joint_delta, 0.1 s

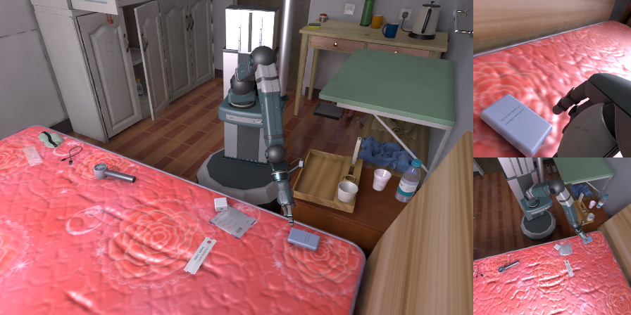R joints -30 48 103 -13 34, 581 340 46, -3 37 -93, 100 6 -1, 58, tips 15 -3 124, 15 96 125, 6 43 74. Torso joints 310. Base. Camera 1474 367 906, -79 -22 -57, -27 96 1

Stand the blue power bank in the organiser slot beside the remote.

R504501500498497499t500500500i500499500m500500500 B500500500
